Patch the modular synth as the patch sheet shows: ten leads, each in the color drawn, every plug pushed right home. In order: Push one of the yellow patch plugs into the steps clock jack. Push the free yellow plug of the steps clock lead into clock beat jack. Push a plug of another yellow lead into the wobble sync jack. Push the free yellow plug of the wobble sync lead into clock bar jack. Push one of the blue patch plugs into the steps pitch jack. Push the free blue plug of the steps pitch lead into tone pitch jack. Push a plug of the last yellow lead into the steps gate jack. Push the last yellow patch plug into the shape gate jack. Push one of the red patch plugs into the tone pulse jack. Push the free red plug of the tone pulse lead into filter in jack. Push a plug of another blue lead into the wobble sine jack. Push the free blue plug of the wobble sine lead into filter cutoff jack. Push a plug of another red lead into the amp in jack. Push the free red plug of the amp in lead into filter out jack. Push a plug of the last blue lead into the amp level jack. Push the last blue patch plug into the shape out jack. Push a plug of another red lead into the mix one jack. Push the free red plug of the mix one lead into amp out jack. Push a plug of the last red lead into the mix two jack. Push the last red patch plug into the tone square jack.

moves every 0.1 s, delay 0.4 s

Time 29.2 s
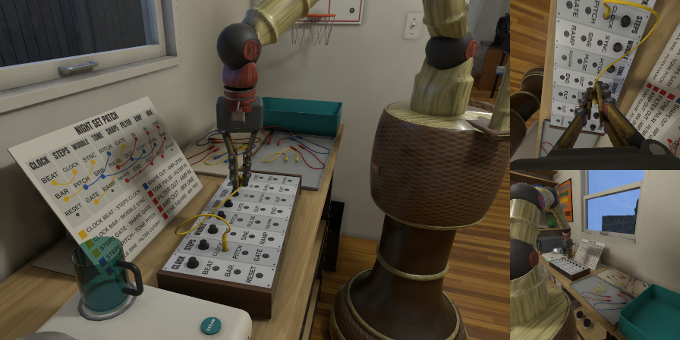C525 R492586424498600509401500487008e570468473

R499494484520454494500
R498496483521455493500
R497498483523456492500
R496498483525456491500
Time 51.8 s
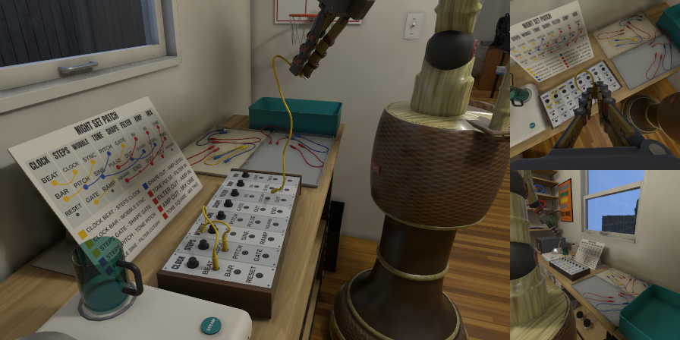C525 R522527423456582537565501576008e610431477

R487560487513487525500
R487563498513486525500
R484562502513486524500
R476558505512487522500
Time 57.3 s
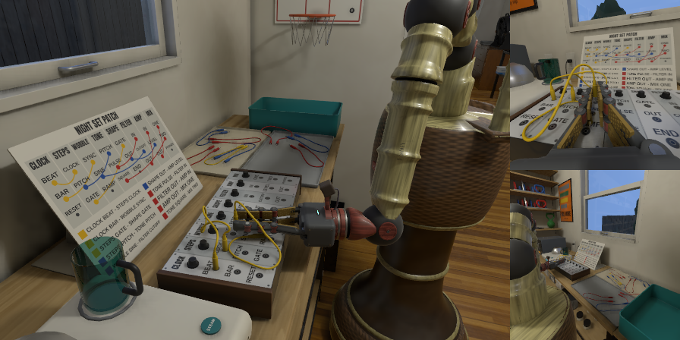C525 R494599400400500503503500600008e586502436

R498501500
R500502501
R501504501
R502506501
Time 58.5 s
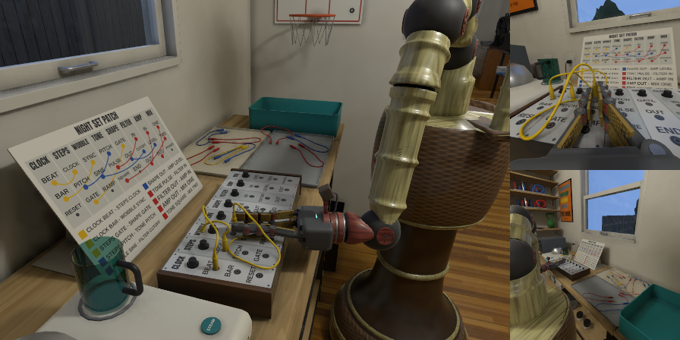C525 R493601400400498503503501600008e585507435

R501497502
R501493501
R501492501
R502492502499500500500
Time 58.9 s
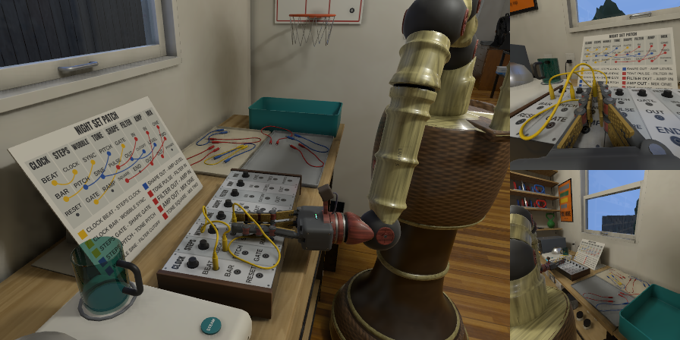C525 R493601400400499503503500600008e585506435

hold
hold
hold
R501494501
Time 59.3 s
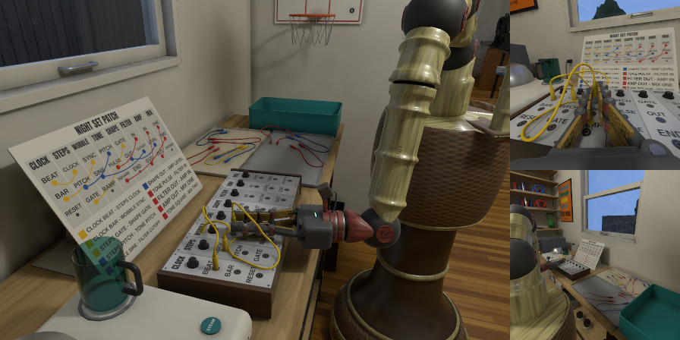C525 R493600400400500503503500600008e586504436

R501489501500500498500
R502483503500500489500
R504480506499500478500
R508483509498500469500
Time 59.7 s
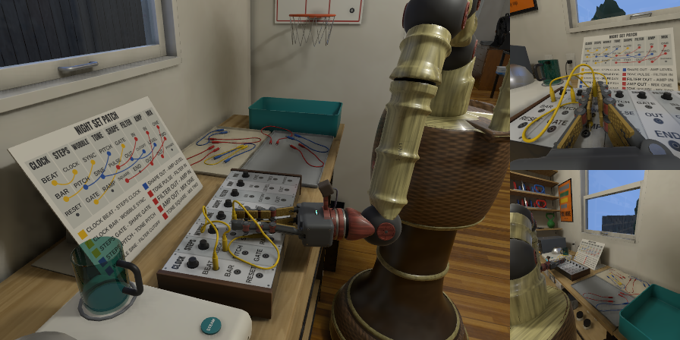C525 R493599400400500503503501600008e586503436

R511490511499501463500
R512497512499500461500
R511498510499500461500
R510500509498499467500
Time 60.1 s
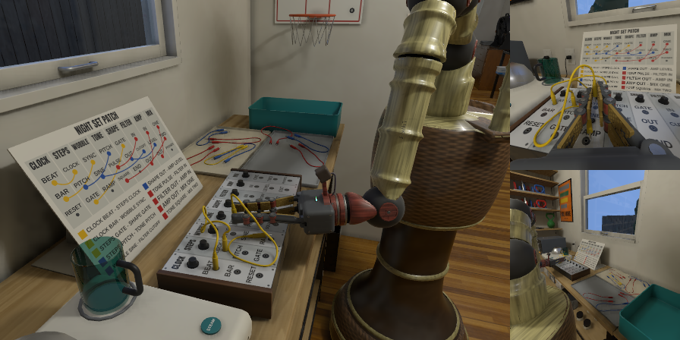C525 R494594401401514502502500600008e588490439

R509498505498499473500
R508499506499500477500
R507498506499500478500
R507500507499500479500
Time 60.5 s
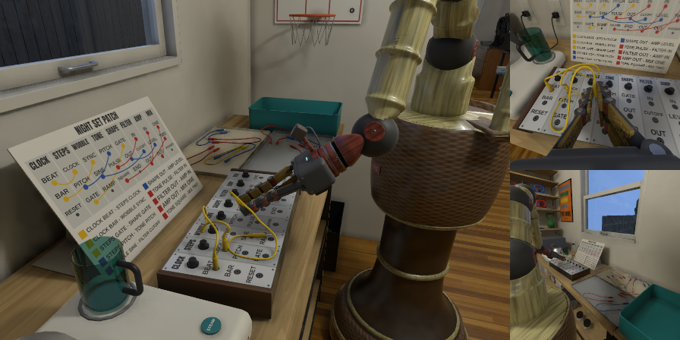C525 R498592406421561503503499600008e589464453

R507500507499499479500
R507501507499499479500
R508504507499500476500
R510508508499500471500
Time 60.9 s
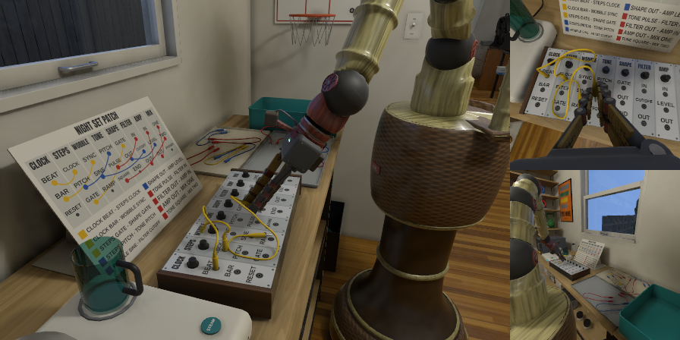C525 R501592408446584502502499600008e585455459

R510513507499499472500
R508518505498499482500
R506519504
R505512502
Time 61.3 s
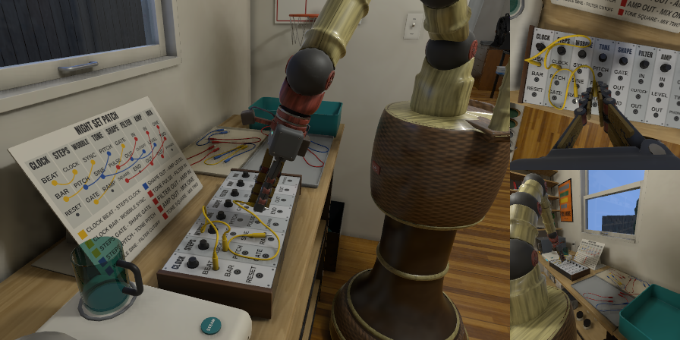C525 R504593411474596501502499600008e579455463

R503505502
hold
hold
R500499501
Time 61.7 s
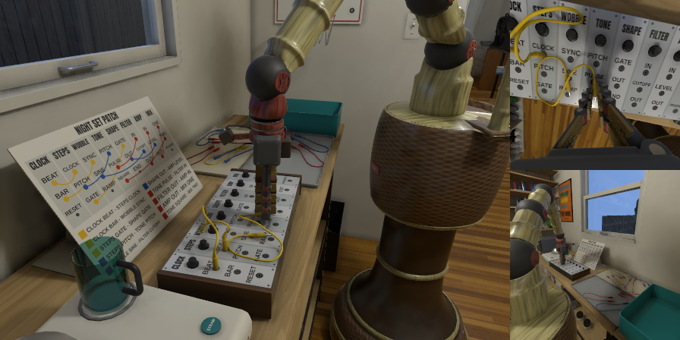C525 R506600413500600500501500600008e570463464

hold
R502498501500500500510
hold
hold
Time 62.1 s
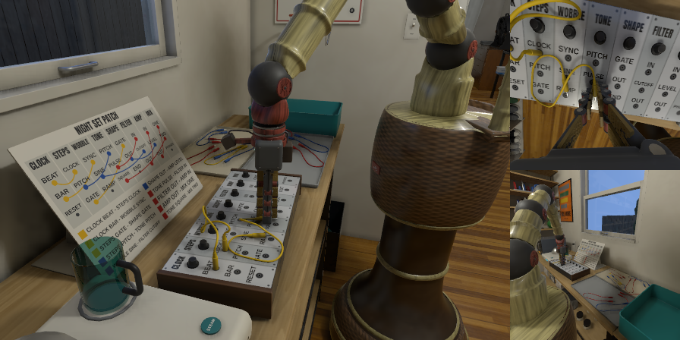C525 R507602413500600500501500600008e570464464

hold
hold
hold
hold
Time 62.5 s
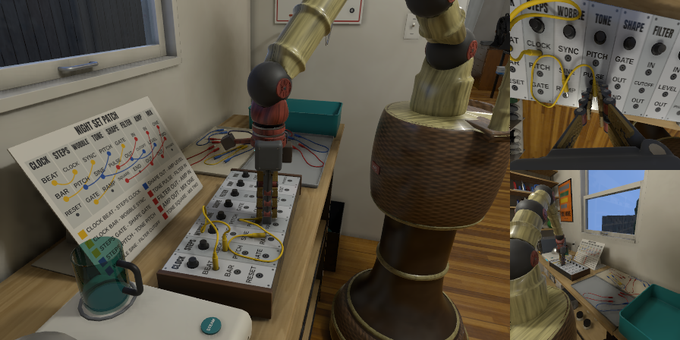C525 R507602413500600500501500600008e570464464

hold
R499499501
R496498501
R492498502
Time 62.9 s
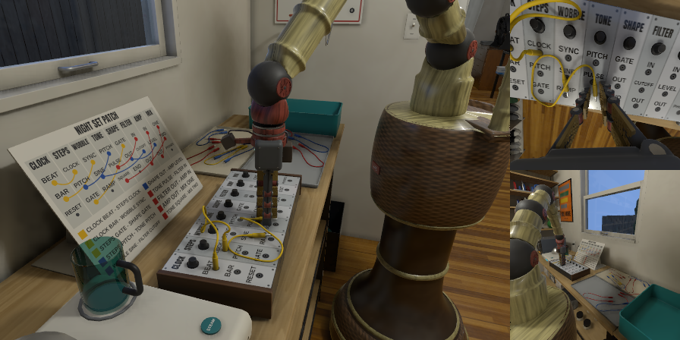C525 R507602413500600500501500600018e570464464

R490498502
R491498502
hold
R500498501
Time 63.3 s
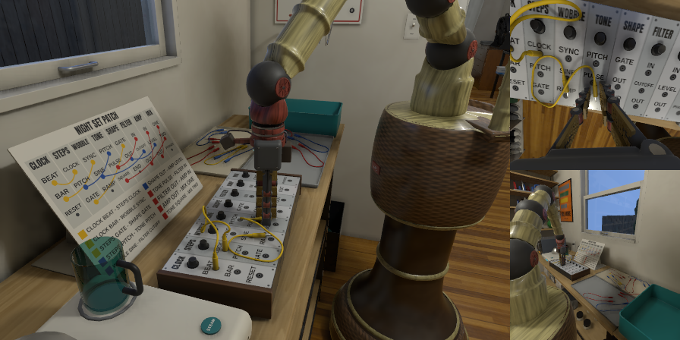C525 R506602413500600500501500600018e569465464

hold
hold
hold
R501500501
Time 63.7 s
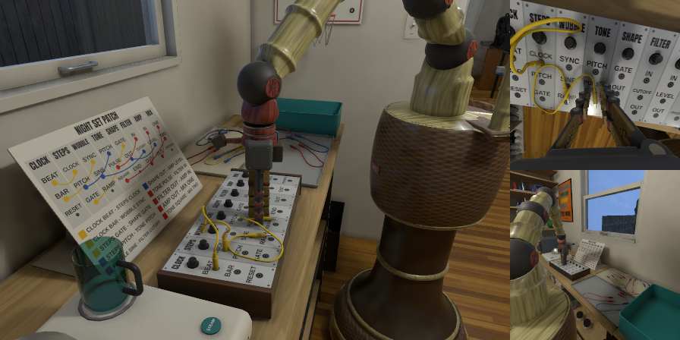C525 R502602413500600500501500600018e567466464

R501501501500500500481
hold
hold
hold
hold
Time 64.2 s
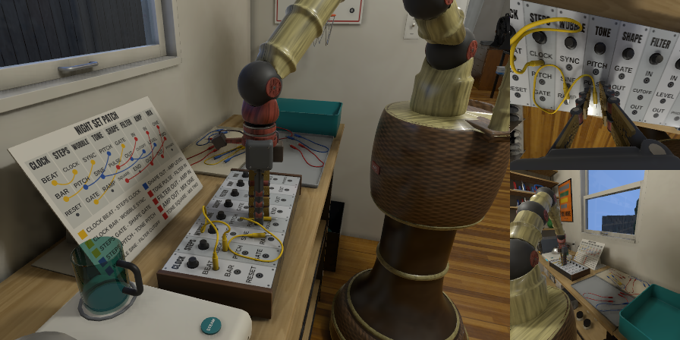C525 R502602413500600500501500600018e567466464

hold
R501500501
hold
hold
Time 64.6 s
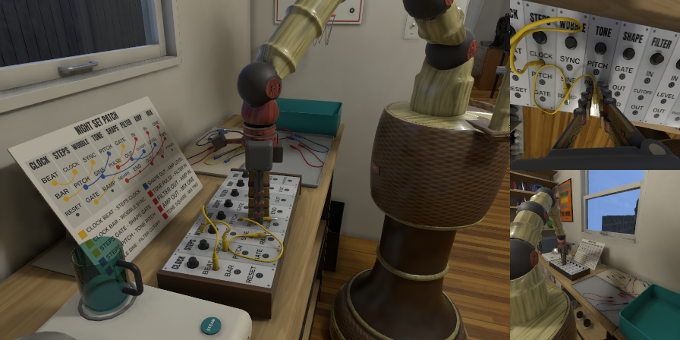C525 R502602413500600500501500600009e567466464

hold
R501494501
R500488501500500502500
R499478501501500512500
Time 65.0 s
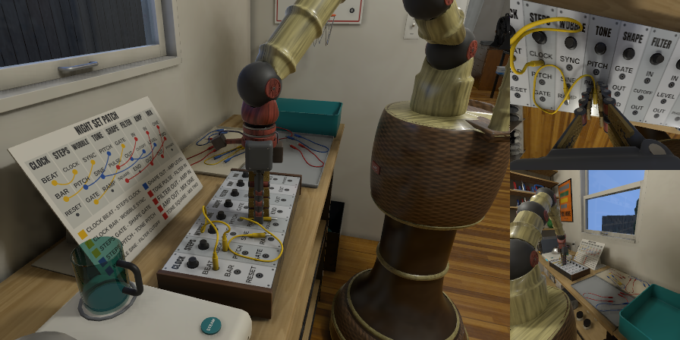C525 R502602413500600500501500600008e567467464

R498474500501500523500
R499477498501500527500
R499485497501500524500
R497492496501500522500
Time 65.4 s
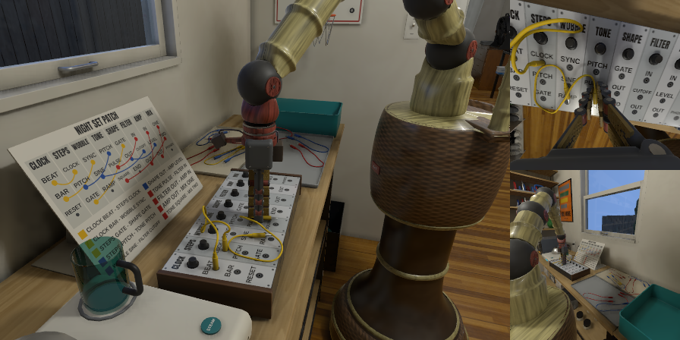C525 R502600413498600500501500600008e570463464

R495494496501500521500
R497494496501500521500
R497493495501500522500
R497493495500501523500
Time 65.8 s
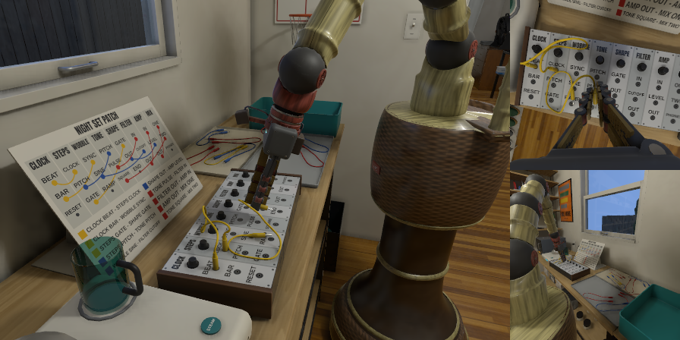C525 R501593412468595501501499600008e579454464

R496493494500501525500
R494493493501500532500
R492494490502500539500
R491496487501500543500
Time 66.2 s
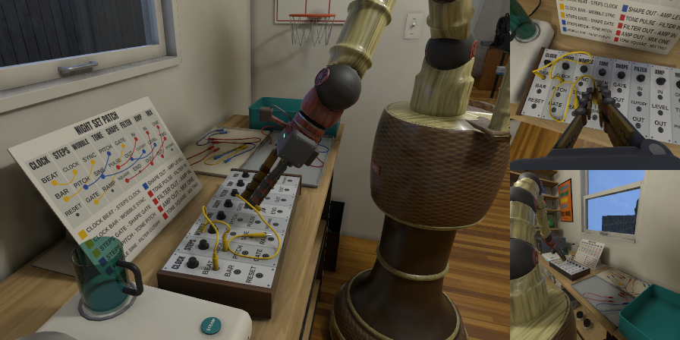C525 R499591410442581502501498600008e586455460

R492499487501500542500
R493507488501499535500
R495511490501499526500
R497510495500499515500
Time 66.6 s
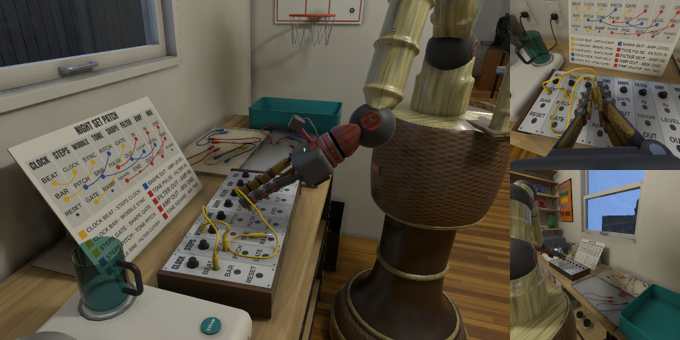C525 R496589406410544503503498600008e590472447

R499506499
hold
Re505513507
Re505512507
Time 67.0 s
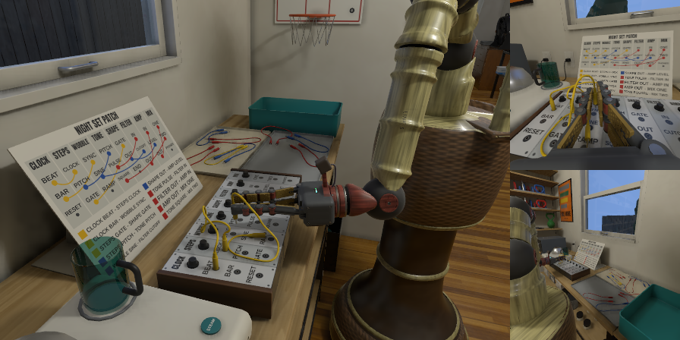C525 R493592401400502503503499600008e587497438

hold
hold
R501502501
R501504501
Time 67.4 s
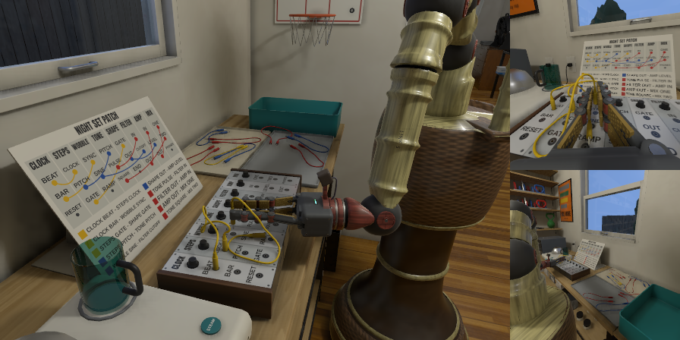C525 R493593401400500502502499600008e587498438

R501505501
R501504500
R501504501
R501505501
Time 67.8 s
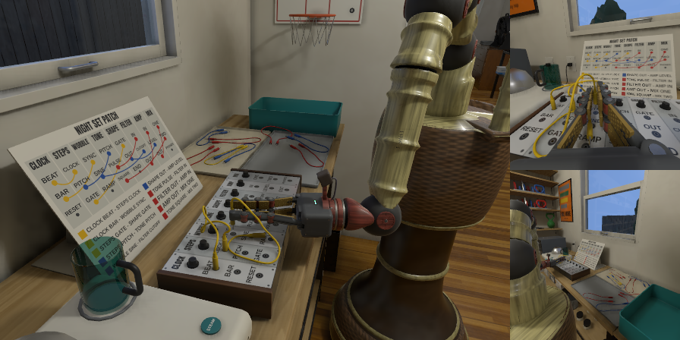C525 R492594401400500502502499600008e587499438

R501507501
R501510501500500499500
R501513501
R501510501
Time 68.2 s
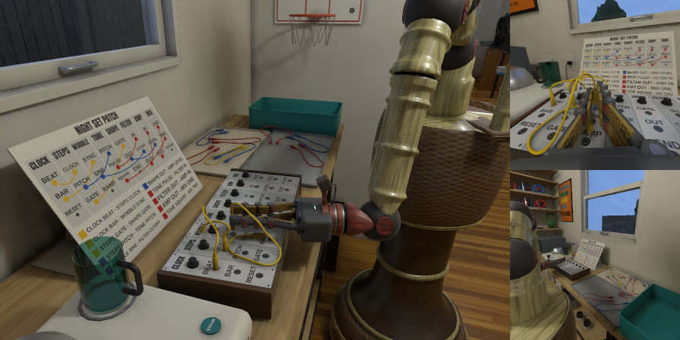C525 R492597400400500503503499600008e586502437

R501513501
R501515501
hold
hold
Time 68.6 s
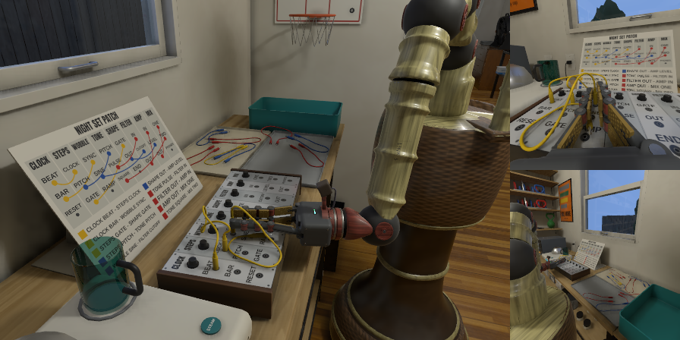C525 R492599400400499503503499600008e586505437

hold
hold
R502505501
R502501501500499497510
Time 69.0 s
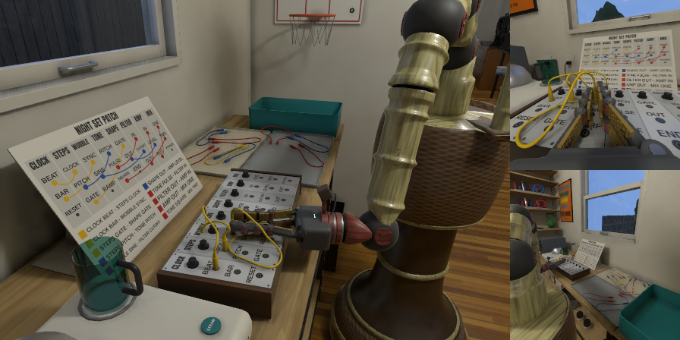C525 R492600400400497504504500600008e585508436

R502500501500499497509
hold
hold
hold
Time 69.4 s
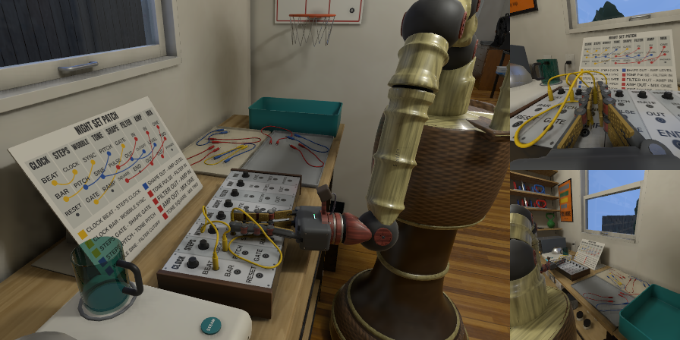C525 R492600400400498503503499600008e586507436

hold
hold
R505496501
R511494501500500499505
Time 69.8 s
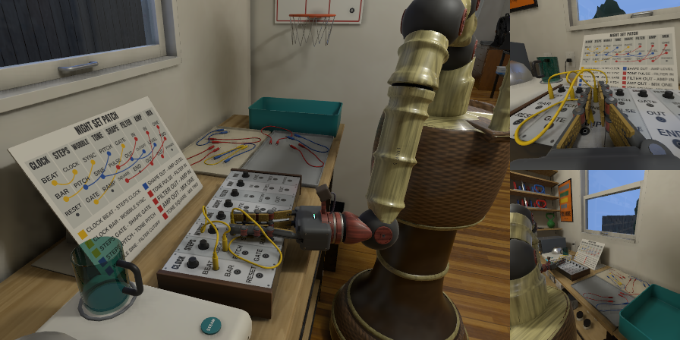C525 R492601400400500503503499600015e586506436

R520490500500500496500
R526487500500500490500
R522488500500499479500
R514491502500498468500
